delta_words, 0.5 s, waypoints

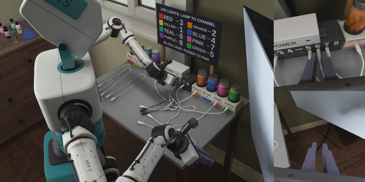R 188 848 632, 62 76 17, 27 0 -96, 17. L 142 973 1255, 51 73 46, 67 0 -74, 17. Base. Camera 1801, -5 62 78, 100 9 0

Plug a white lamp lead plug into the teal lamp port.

R right 0 L left 32 up 31 near 30 tipnear 6 ccw 11 tipleft 1 B500500500
